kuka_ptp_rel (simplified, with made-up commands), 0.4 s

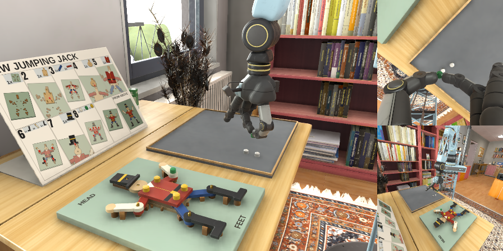R joints 4 40 -14 128 31 14 44, 532 -145 91, 0 -3 -100, 2 -100 3, 7, tips 0 -17 158, 30 119 162, 0 14 161, -30 119 162. Torso joints 661. Base. Camera 931 579 421, -25 -90 -35, -96 28 -1

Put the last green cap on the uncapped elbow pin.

PTP_REL {A1 -10.68, A2 4.34, A3 -5.23, A4 -12.69, A5 -1.53, A6 10.23, A7 10.54}
GRIP(0.0)
